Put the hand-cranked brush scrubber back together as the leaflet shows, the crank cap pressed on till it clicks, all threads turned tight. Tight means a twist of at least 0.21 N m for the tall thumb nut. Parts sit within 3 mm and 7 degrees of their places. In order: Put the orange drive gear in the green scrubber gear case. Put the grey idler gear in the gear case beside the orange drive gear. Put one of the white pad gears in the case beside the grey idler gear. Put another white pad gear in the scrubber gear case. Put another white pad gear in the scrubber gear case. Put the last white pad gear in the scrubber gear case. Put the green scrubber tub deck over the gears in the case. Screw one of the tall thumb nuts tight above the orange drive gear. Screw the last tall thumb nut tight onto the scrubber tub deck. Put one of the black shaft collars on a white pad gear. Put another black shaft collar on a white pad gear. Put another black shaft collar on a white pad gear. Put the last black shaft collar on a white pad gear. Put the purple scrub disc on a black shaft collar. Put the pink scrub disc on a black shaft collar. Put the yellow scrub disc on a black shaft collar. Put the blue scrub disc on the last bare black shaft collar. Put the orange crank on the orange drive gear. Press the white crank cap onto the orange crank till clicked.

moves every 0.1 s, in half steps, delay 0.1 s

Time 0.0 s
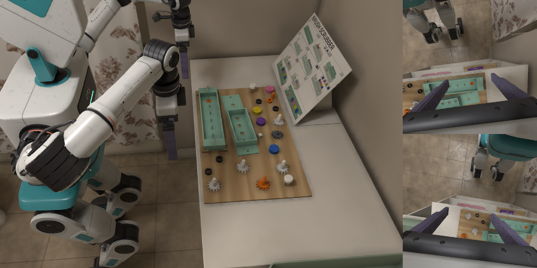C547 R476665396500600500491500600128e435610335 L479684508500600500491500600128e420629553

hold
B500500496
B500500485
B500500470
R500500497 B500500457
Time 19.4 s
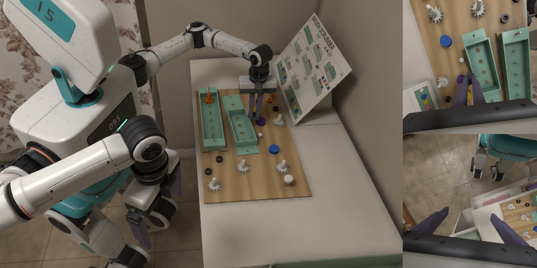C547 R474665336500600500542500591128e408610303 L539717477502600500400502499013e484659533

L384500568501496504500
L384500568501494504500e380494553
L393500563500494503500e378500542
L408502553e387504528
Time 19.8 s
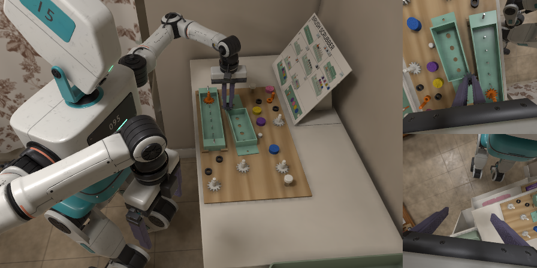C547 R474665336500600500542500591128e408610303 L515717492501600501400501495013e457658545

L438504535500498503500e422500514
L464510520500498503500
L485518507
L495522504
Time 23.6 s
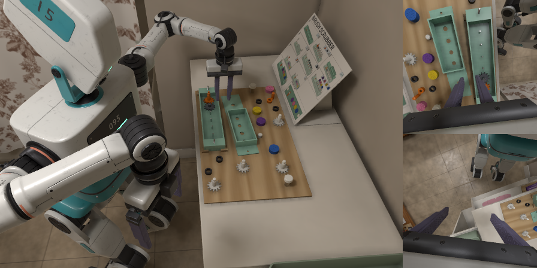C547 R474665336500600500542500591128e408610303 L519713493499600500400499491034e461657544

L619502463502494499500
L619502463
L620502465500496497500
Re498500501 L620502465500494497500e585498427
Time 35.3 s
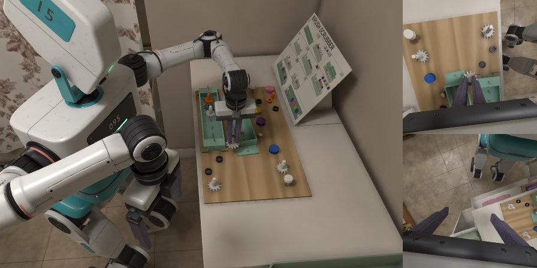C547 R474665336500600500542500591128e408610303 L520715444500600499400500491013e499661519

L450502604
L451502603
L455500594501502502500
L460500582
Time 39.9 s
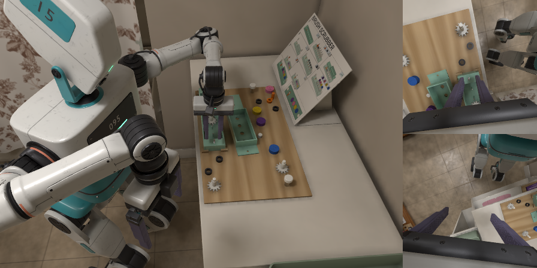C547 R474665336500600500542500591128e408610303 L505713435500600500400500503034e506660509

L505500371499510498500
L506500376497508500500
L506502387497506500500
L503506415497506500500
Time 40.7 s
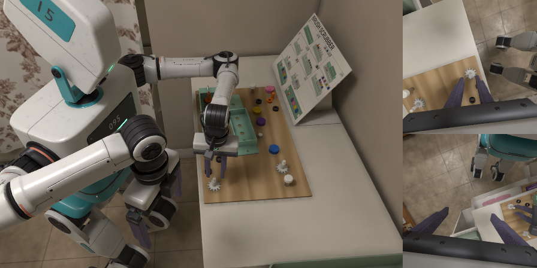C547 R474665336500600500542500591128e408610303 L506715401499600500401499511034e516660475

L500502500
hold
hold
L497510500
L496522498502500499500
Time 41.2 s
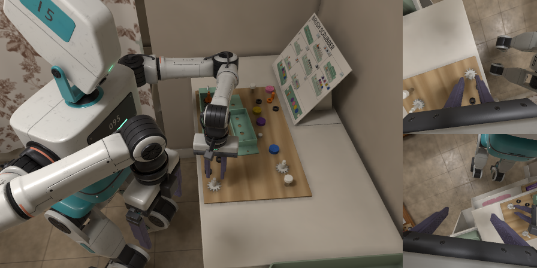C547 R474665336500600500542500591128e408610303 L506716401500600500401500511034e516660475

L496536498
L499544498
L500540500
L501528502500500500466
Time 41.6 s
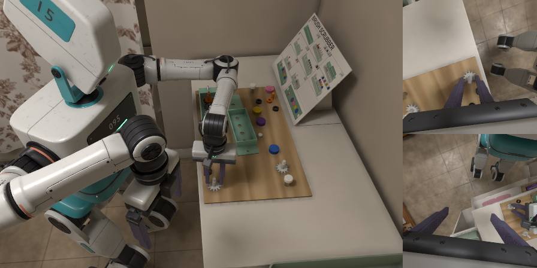C547 R474665336500600500542500591128e408610303 L505725401500600500401500511034e516665475

L500514500
L500504500
hold
hold
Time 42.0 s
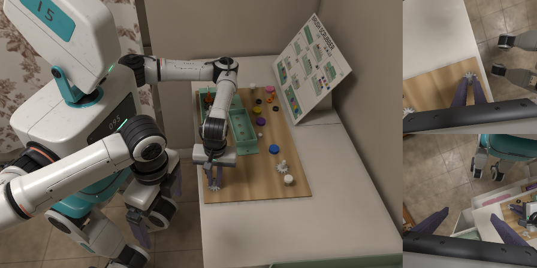C547 R474665336500600500542500591128e408610303 L505727401500600500401500511013e516666475

hold
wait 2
L499478514498498501500
L499452533
L500432561499496498500
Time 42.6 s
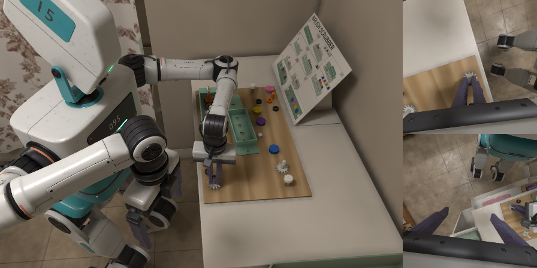C547 R474665336500600500542500591128e408610303 L505722404500600499400500510013e516664479

L499430585500494500500
L498454602501492502500
L497482613501492502500
L498498618501492502500e449496615
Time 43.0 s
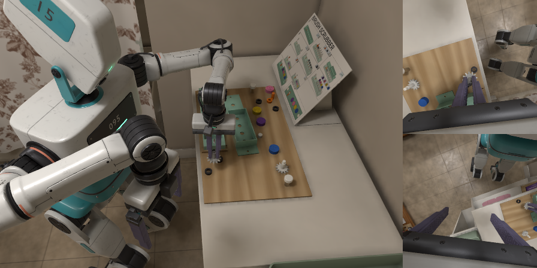C547 R474665336500600500542500591128e408610303 L505712422501600499400501505013e513660493

L497502619504490502500e436494613
L498500618503490500500
L499500615501492502500
L498502608501492502500
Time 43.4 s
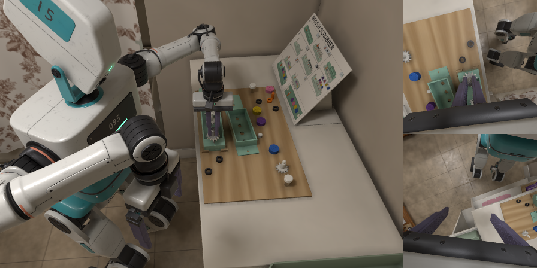C547 R474665336500600500542500591128e408610303 L505711451500600499400500498013e494659524

L497506598503492500500
L498520571503494500500
L500534543
L501534520
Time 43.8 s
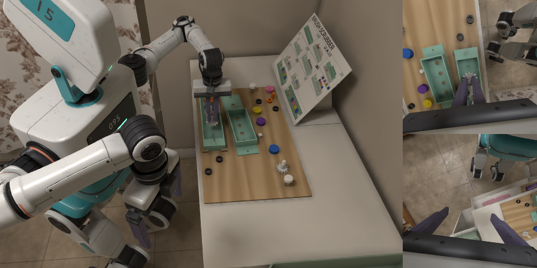C547 R474665336500600500542500591128e408609303 L505716467500600500400500494013e478659536

L500528506
L500516500
hold
hold
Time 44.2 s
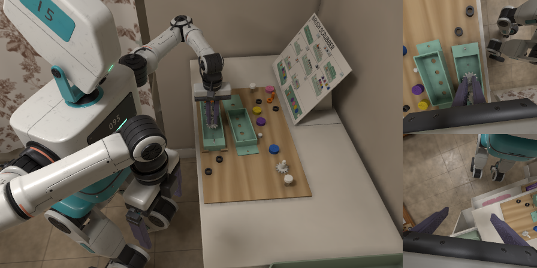C547 R474665336500600500542500591128e408609303 L505719467500600500400500494013e477659537

hold
L500504500
L502508499
L502510499
L499510498
L500514500
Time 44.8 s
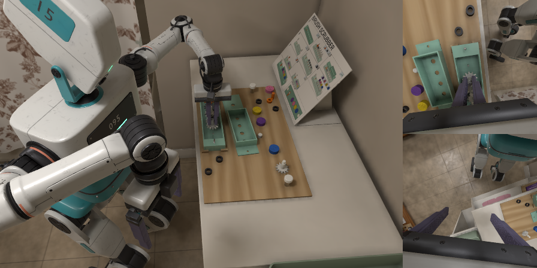C547 R474665336500600500542500591128e408609303 L505720467500600500400500494013e477659537

L500514500
L500510500
L500508500
L500510500
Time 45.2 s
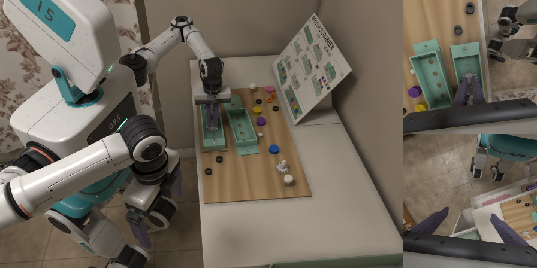C547 R474665336500600500542500591128e408609303 L505723467500600500400500494013e477659537

L500510500
hold
hold
L500502500500500500513
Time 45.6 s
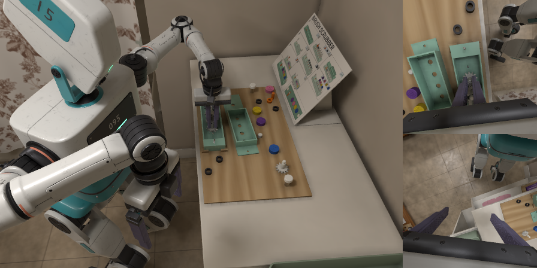C547 R474665336500600500542500591128e408609303 L505725467500600500400500494013e477659537

hold
hold
hold
hold
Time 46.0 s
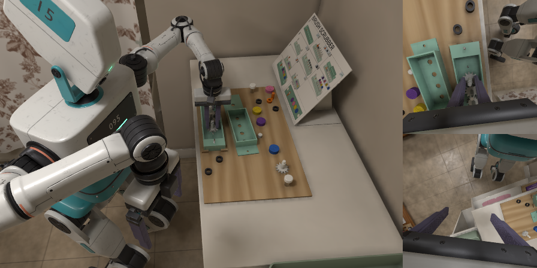C547 R474665336500600500542500591128e408609303 L505725467500600500400500494026e477659537

hold
L500476500
L500454500
L500446500
L503452497
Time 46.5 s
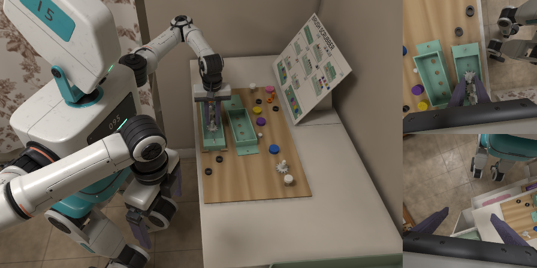C547 R474665336500600500542500591128e408609303 L505717467501600500400501494026e477659537

L514472488
L530492477500500503508
L560500456500502500500
L584500438500504500500e583506437
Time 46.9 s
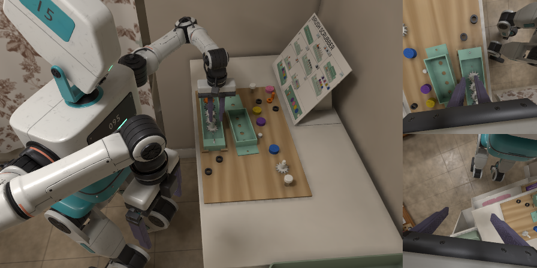C547 R474665336500600500542500591128e408609303 L512713462500600500400500494029e486660531

L596500425500504500500e587504423
L604500421e580502415
L605500420500504497500e572502409
L605500420e562502404
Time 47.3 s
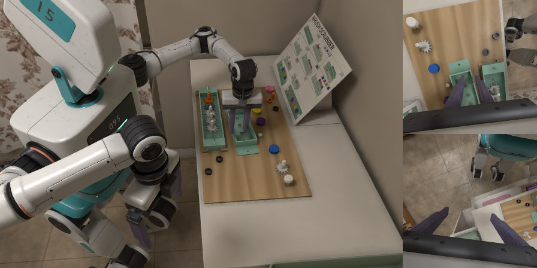C547 R474665336500600500542500591128e408610303 L534713445499600500400499497034e504660512

L605500420500504497500e554498401
L607500421e546492394
L603500424499504496500
L595502429499504496500
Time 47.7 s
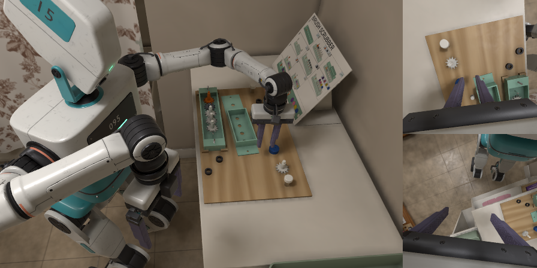C547 R474665336500600500542500591128e408609303 L556713427498600500400498500034e514659488

L571506447
L545510469499502496500
L524510488
L510508497
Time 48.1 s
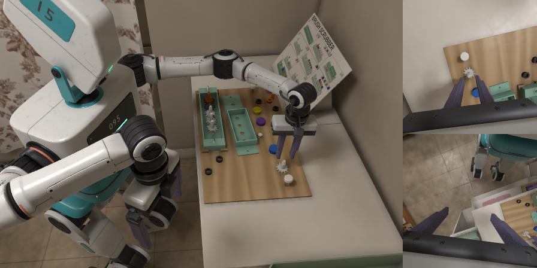C547 R474665336500600500542500591128e408609303 L566715419499600500400499501034e516658474

L503506500
hold
hold
hold
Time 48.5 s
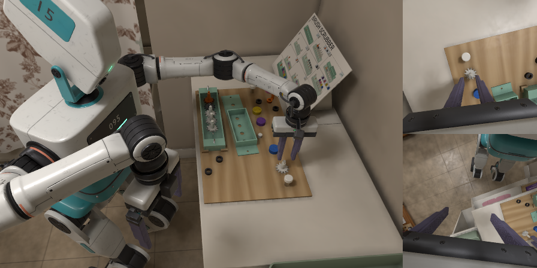C547 R474665336500600500542500591128e408609303 L567716419500600500400500501034e516659474

L497510497500498500500
L495522494500496500500
L496536495
L499544498
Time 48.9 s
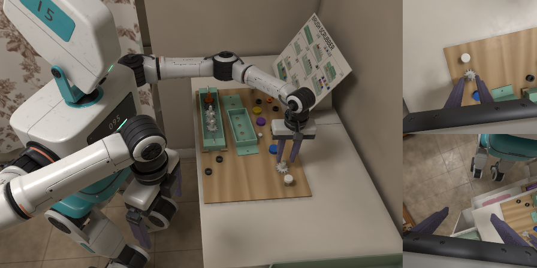C547 R474665336500600500542500591128e408609303 L566720418500600500400500499034e516661474

L500540500
L500528500500500500466
L500514500
hold
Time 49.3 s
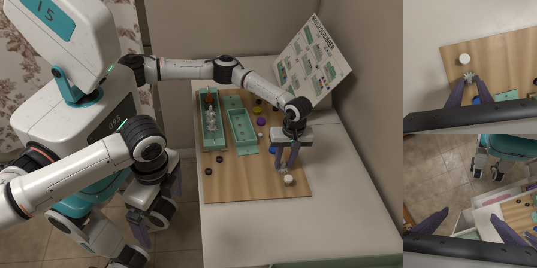C547 R474665336500600500542500591128e408609303 L566727418500600500400500499034e516664474

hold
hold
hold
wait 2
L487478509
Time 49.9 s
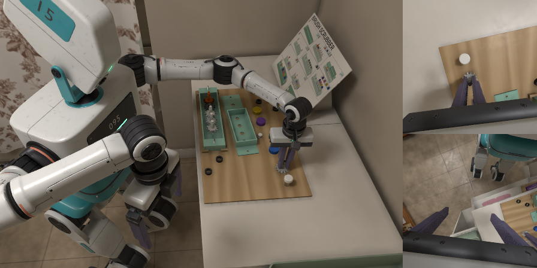C547 R474665336500600500542500591128e408609303 L566727418500600500400500499013e516664474

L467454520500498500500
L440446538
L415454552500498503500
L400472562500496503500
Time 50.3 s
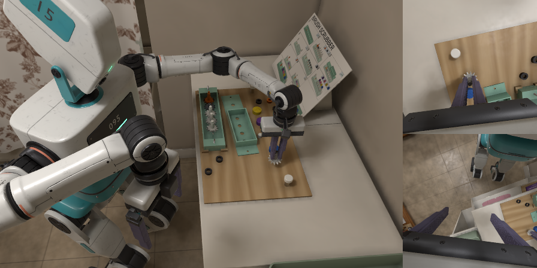C547 R474665336500600500542500591128e408609303 L554717426501600500400501498014e514661489

L393490566
L390500568501496504500
L390502568501496504500
L389500567
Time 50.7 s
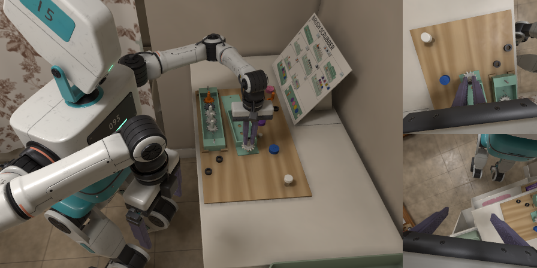C547 R474665336500600500542500591128e408610303 L531715441502600499400501495013e505662511

L390500566501496504500
L402500561
L415502552
L442506534
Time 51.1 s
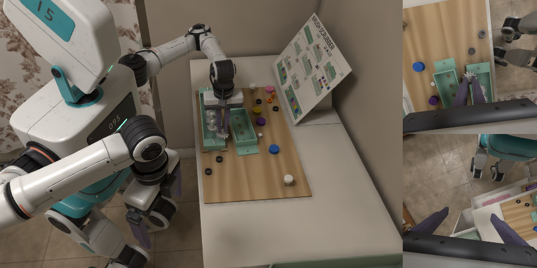C547 R474665336500600500542500591128e408610303 L510715454501600500400501494013e492661526

L469510519501498502500
L488516508
L496520501
L500514500
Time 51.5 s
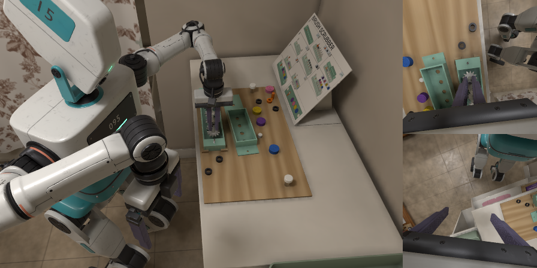C547 R474665336500600500542500591128e408609303 L506718457500600500400500493013e489661529

hold
L500500500
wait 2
L500500503
L500500506
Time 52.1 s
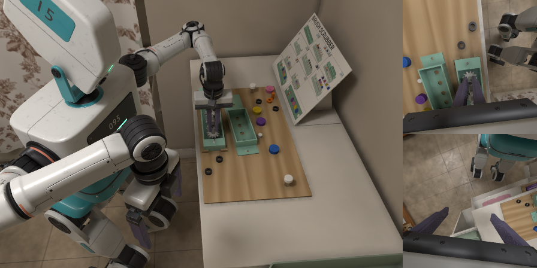C547 R474665336500600500542500591128e408609303 L506719457500600500400500493013e488661529

L500504506
L500510503
L501512502501500502500
L500512503
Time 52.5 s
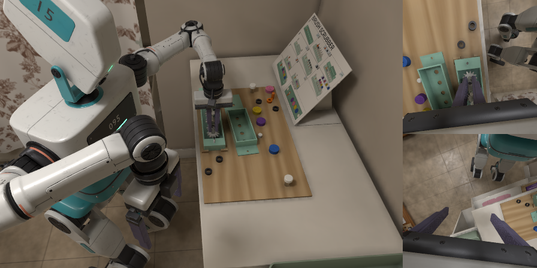C547 R474665336500600500542500591128e408609303 L506720457500600500400500493013e487661530

L500512503
L500512503
L500512503
L500512503
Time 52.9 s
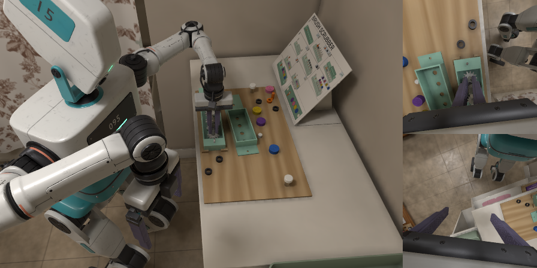C547 R474665336500600500542500591128e408609303 L506723457500600499400500493013e487662530

L500500500500500500500
L500500503
hold
hold
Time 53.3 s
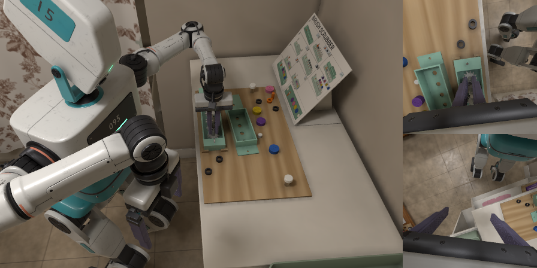C547 R474665336500600500542500591128e408610303 L506723457500600499400500493013e487661530

hold
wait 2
L500498503503500500500
L500496500
L500496503
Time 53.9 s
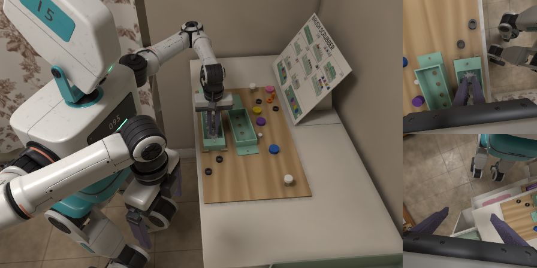C547 R474665336500600500542500591128e408609303 L506722457500600500400500493013e487662530

L498498504500498500500
L498500504500482500500
L498500504503468500500
L500504503503474500500
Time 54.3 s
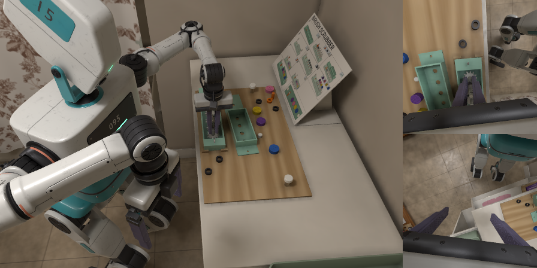C547 R474665336500600500542500591128e408609303 L506722457500600499402500481013e487661530

L498508504
L498510504
L498510504
L498514504
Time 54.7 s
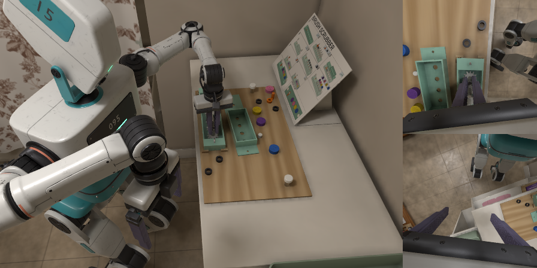C547 R474665336500600500542500591128e408609303 L506723457501600500403500476013e487662530

L500500503
hold
hold
hold
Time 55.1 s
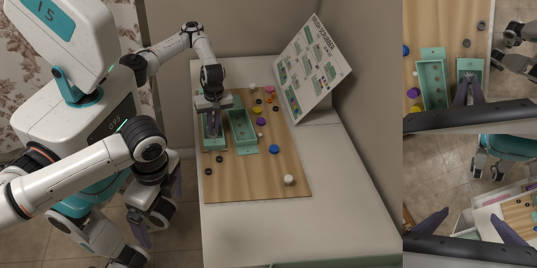C547 R474665336500600500542500591128e408610303 L506723457500600500403500476013e487662530

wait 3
L498498501
L501498502501498502500
L501498504
L500498506503518500500
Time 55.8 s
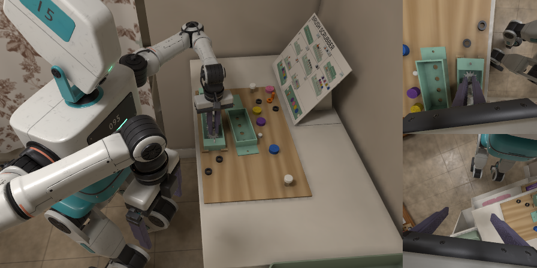C547 R474665336500600500542500591128e408609303 L506722457499600500403499475013e487662530

L500500506502554499500
L500502506502564499500
L500506506503538500500
L501508504
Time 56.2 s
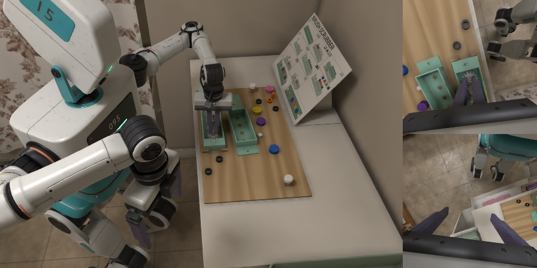C547 R474665336500600500542500591128e408609303 L506722457500600500400500510013e487662530

L501510504
L501514504
L501500502500500500500
L501500504
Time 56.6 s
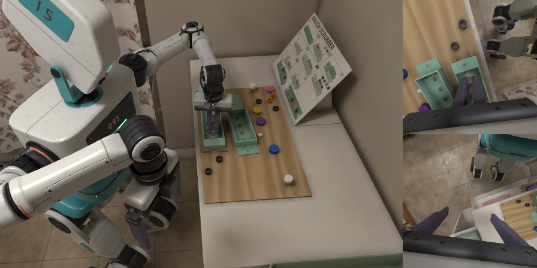C547 R474665336500600500542500591128e408609303 L506723457500600500401500510013e488662530

hold
hold
hold
hold
hold
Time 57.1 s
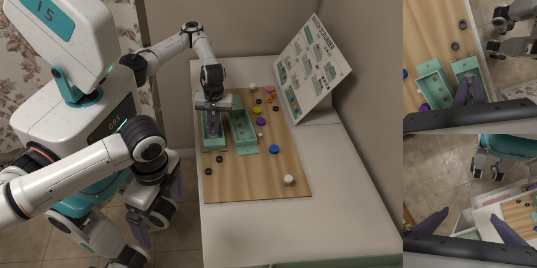C547 R474665336500600500542500591128e408609303 L506723457500600499401500510013e487662530

L500498503503500500500
hold
L500500503
L500504503
L500508503
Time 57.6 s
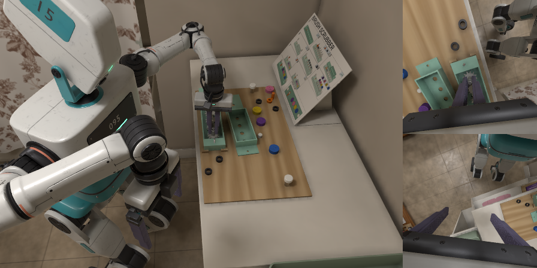C547 R474665336500600500542500591128e408609303 L506723457500600500401500511013e488662530

L500510503
L500514503
L501500502500500500500
hold
